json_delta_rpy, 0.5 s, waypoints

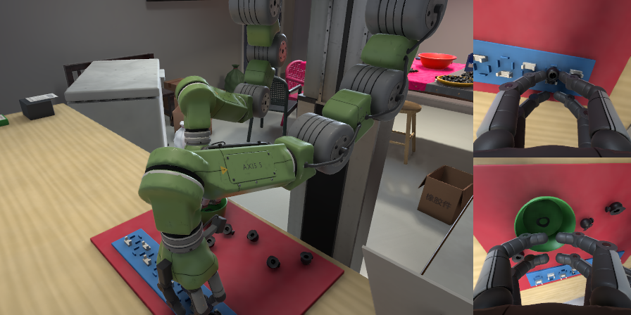R 416 -47 53, 17 22 -96, 2 97 22, 10, tips 18 -13 130, 18 13 131, -18 13 131, -18 -13 130. L 592 149 35, -6 -1 -100, -13 99 0, 17, tips 18 17 147, 18 -16 147, -18 -11 144, -18 11 145. Base. Camera 808 474 508, -62 -64 -45, -72 70 0

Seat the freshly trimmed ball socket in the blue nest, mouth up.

{"right": {"position": {"x": 17.7, "y": -3.3, "z": 45.0}, "rotation": {"roll": 3.6, "pitch": 2.8, "yaw": 1.6}, "thumb": {"thumb_x": 0.0, "thumb_y": -0.1, "thumb_z": 0.0}, "index": {"index_x": 0.0, "index_y": 0.4, "index_z": 0.0}, "middle": {"middle_x": 0.0, "middle_y": 0.6, "middle_z": -0.6}, "ring": {"ring_x": 0.0, "ring_y": -0.4, "ring_z": -0.1}}, "left": {"position": {"x": -0.3, "y": 0.9, "z": 0.3}, "grip": 0.18, "thumb": {"thumb_x": 0.0, "thumb_y": 4.5, "thumb_z": -0.6}, "index": {"index_x": 0.0, "index_y": -3.5, "index_z": -0.6}, "middle": {"middle_x": 0.0, "middle_y": -3.1, "middle_z": 0.0}, "ring": {"ring_x": 0.0, "ring_y": 3.0, "ring_z": 0.0}}, "base": {"forward": -0.1, "left": 0.4, "turn_left": 0.0}}
